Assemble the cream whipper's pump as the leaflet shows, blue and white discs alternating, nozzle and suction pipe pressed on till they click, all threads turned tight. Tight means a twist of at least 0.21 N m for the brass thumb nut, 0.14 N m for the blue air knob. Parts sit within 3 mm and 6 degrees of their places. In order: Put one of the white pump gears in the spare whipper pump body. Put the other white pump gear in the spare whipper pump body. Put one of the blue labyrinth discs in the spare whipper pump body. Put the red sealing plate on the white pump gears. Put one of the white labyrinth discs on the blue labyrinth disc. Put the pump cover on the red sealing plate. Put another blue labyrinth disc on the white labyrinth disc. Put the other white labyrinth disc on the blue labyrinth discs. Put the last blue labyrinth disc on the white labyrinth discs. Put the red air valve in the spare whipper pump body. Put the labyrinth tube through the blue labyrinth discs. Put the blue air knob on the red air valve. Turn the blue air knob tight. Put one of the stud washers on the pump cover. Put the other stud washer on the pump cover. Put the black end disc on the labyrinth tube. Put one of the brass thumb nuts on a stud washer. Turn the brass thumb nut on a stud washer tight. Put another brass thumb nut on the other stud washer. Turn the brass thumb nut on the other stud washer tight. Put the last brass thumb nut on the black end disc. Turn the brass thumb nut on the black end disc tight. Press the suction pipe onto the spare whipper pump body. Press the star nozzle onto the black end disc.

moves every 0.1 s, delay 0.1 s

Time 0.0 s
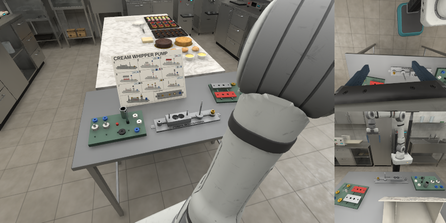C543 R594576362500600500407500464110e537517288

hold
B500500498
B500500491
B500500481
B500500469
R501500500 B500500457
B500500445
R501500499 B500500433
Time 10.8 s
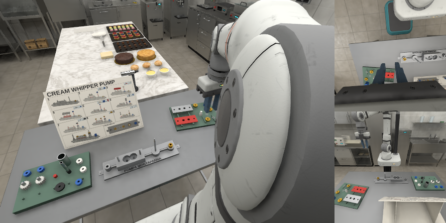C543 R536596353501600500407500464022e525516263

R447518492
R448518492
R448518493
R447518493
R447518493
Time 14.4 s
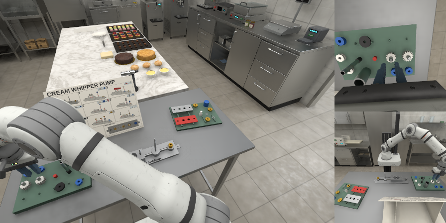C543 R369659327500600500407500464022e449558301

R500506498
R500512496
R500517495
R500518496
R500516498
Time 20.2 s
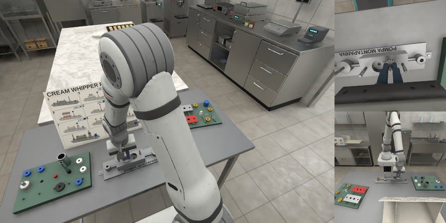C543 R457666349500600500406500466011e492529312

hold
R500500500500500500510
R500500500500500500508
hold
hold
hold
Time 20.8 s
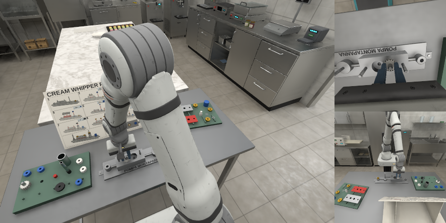C543 R457666349500600500406500466019e492529312

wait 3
R501488500
R499476499500500500503
R489465493
R476464487
R462476480500499500500
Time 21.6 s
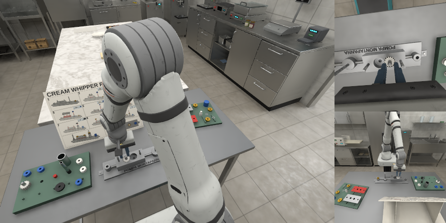C543 R454655347500600500406500466022e496524304

R453492475
R448502473
R447503473
R447503475
R447503477
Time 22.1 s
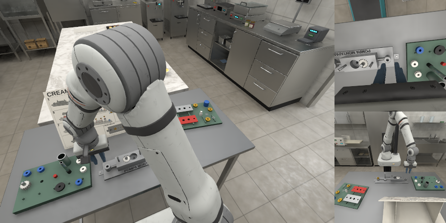C543 R429652334500600500406500465022e484528300

R445504479500499501500
R444503481
R444503484
R443503488
R442503491
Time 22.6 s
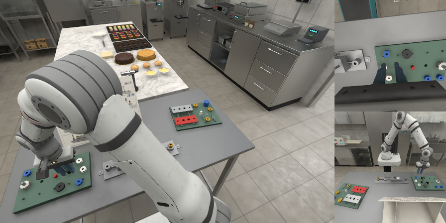C543 R400654324500600500406500465022e467538298

R442503493500499500500
R442503494
R442503496
R443504497
R448505497
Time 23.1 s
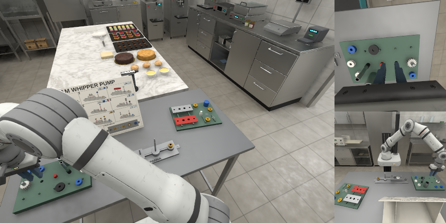C543 R370655321501600500407501464022e448557298

R462509497
R478511499
R491508500
hold
hold
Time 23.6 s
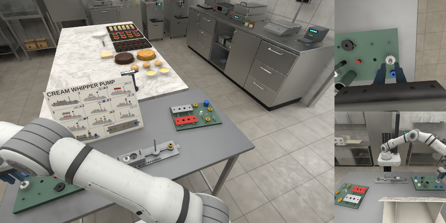C543 R356660320501600500407501464022e441569298

hold
R501505501
R501512500
R501517500
R500517500
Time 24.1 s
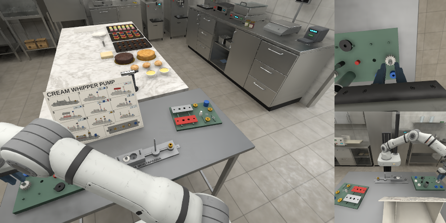C543 R356663320500600500407500464022e440570298

R500513500
R500510500
hold
hold
hold
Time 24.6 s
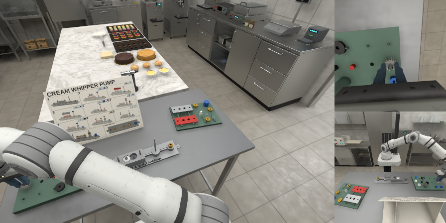C543 R356668320500600500407500464022e439572298

R500500500500500500478
R500500500
hold
hold
hold
hold
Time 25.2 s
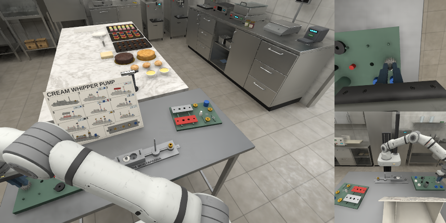C543 R356668320500600500407500464011e439572298

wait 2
R500491500
R502482500
R514479501
R528482502
R541484504
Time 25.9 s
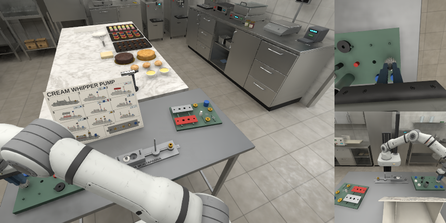C543 R360662320500600500407500464011e444563298

R549486505
R554489505
R555491504
R554491505
R554491506
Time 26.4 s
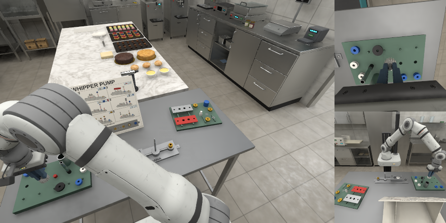C543 R386656323500600500407500464011e461543298

R553491509
R553491511
R552491513
R552491515
R551490517
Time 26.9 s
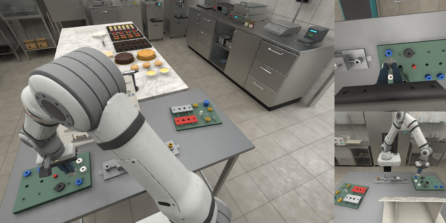C543 R413651328500600500407500464011e479530298

R551491519
R550491521
R549491522
R548491524
R548493525
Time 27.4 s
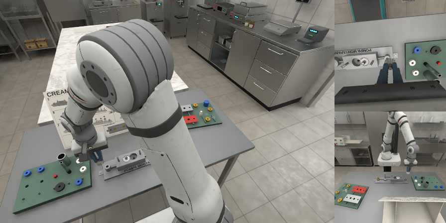C543 R439647339500600500407500464011e496523299

R548498526
R545506525
R537520520
R527531515
R515530509
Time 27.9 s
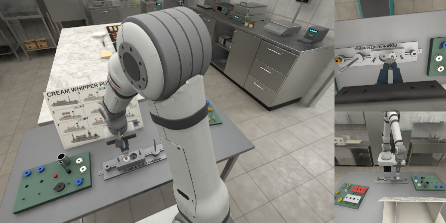C543 R462651350500600500407500464011e502523305

R506523504
R501515500
R499510499
R499504500
R500501500
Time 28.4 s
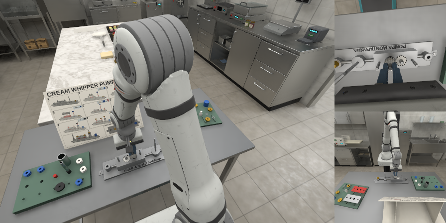C543 R464660352500600500407500464011e499526310

hold
hold
R500501500
R500503500
R500505500
R500505500
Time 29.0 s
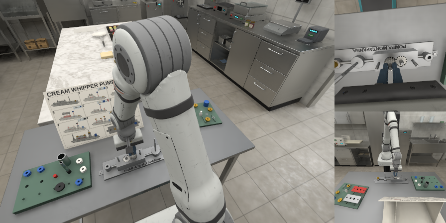C543 R464661352500600500407500464011e498526310

R501505500
R501505500
R500505500
R500505500
R500505499
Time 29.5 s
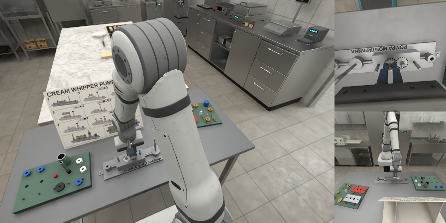C543 R464664352500600500407500464011e497527312

R500505499
R500503500
R500501500
R500500500
hold
hold
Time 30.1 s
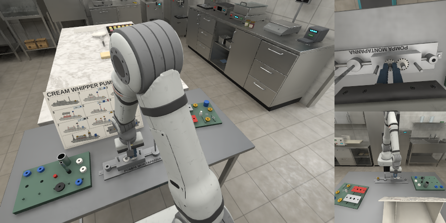C543 R464666352500600500407500464011e496528313

R500500500500500500510
R500500500500500500508
hold
hold
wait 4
R500488500
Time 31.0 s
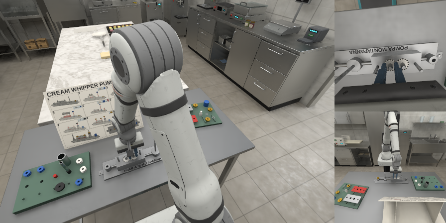C543 R464666352500600500407500464019e496528313

R498477499500500500519
R489469493499502500500
R479471488498504500500
R474481486495509501500
R474492486492514501500
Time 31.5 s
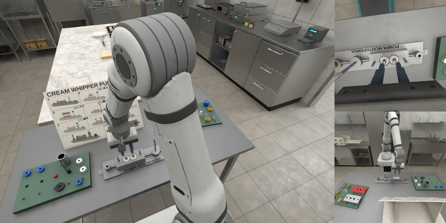C543 R457654348500600497405499470037e499524305

R473498485490517501500
R469501483490517501500
R466503481491517501500
R464504480491517501500
R463504481490518501500
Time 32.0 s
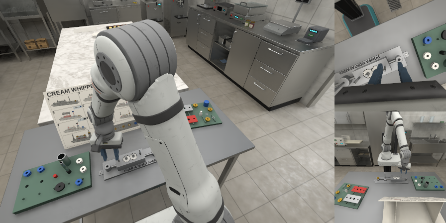C543 R441654339495598482400495501038e491527307

R463505480490518501500
R463505481491517501500
R465505482491517501500
R468505483490517501500
R471506485491517502500
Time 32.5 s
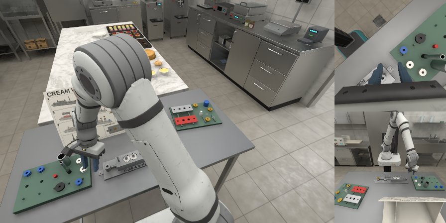C543 R422657329487594468406498533038e481533310

R471508486492514502500
R473511486494511501500
R480515490497506500500
R488516494
R495511498
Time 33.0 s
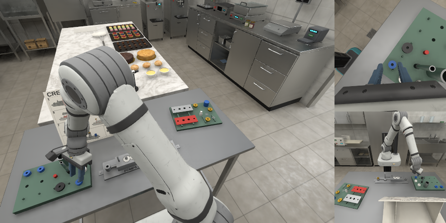C543 R411663323480591463412501548038e473539311

R499504500500500501500
R501500500
hold
hold
hold
R499508501
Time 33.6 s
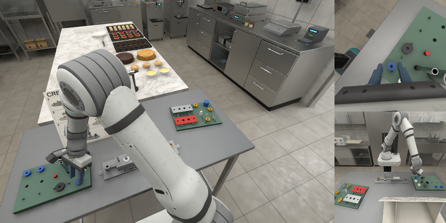C543 R411664323479591463412500548038e473539312

R498516502
R498519502
R500516501
R501509500
hold
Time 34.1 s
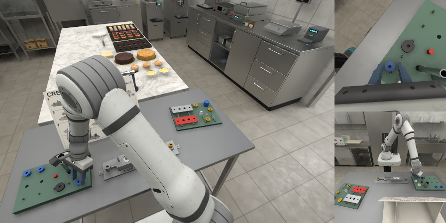C543 R410672324480591463412500548038e469544315

hold
R500499500500500500481
hold
hold
hold
hold
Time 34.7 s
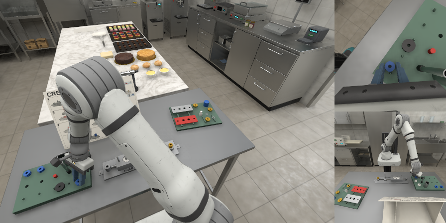C543 R410672324479591463412500548025e469544315

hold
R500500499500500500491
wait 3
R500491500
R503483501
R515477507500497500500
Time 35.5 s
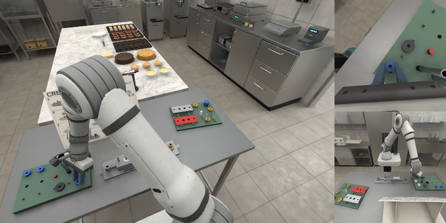C543 R410668324480591463412500548024e471542313

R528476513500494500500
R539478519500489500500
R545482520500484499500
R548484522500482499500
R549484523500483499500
